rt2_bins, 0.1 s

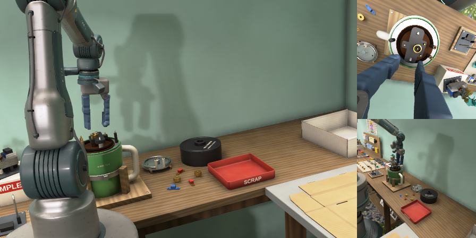R 473 79 231, -7 11 -99, -47 87 13, 39. Camera -866 -457 681, 93 17 -31, 15 -98 -10

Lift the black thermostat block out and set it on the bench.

0 128 129 124 128 128 128 145
